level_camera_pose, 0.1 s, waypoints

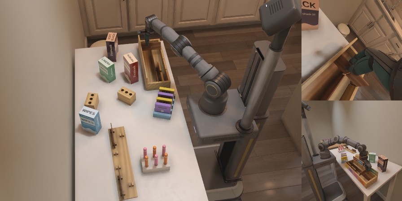R -12 1277 1553, 6 97 -25, -20 26 95, 0, tips 14 34 104, 17 44 105, 6 44 105. Base. Camera 1373, 0 76 65, 100 -1 0
R497819638506597475480526595000t500500500i500500500m500500500 B500500500

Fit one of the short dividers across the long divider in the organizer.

R497820638505598481480520596001t505530483i499480489m498488494 B500500499
